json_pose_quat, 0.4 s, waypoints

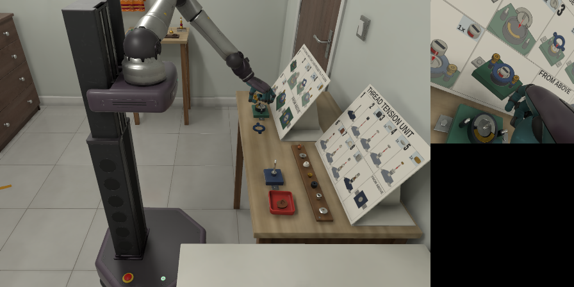R 502 292 874, 7 -4 -100, 96 -26 8, 30, tips 16 17 109, 15 79 110, 7 44 74, -10 41 66, -21 39 59. Base. Camera 306 -1030 1563, -1 82 -57, 100 1 1
{"arm": {"position": [0.502, 0.292, 0.874], "rotation": [0.038, 0.793, 0.608, 0.017], "gripper": 0.030, "thumb": [0.016, 0.017, 0.109], "index": [0.015, 0.079, 0.110], "middle": [0.007, 0.044, 0.074], "ring": [-0.010, 0.041, 0.066], "little": [-0.021, 0.039, 0.059]}, "base": [0.000, 0.000, 0.000]}

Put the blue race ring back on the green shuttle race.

{"arm": {"position": [0.484, 0.184, 0.875], "rotation": [0.007, 0.717, 0.697, 0.004], "gripper": 0.034, "thumb": [0.016, 0.013, 0.110], "index": [0.015, 0.080, 0.111], "little": [-0.021, 0.040, 0.059]}}
